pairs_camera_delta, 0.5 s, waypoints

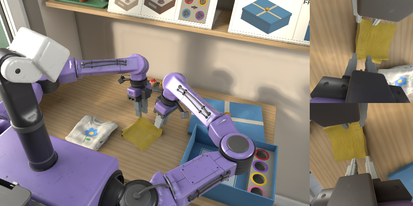R 24 80 1111, -23 71 67, 64 -41 65, 25. L -55 37 1162, 6 88 48, -67 39 -63, 25. Base. Camera 841, 1 -77 -64

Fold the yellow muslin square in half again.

R: position x=-35 y=+20 z=-9 rotation rx=+10.2 ry=-1.6 rz=+4.3 grip=-15 | L: position x=-60 y=+24 z=-6 rotation rx=+4.3 ry=+0.3 rz=+1.8 grip=-15 | base forward=+0 left=+0 turn_left=+0.0
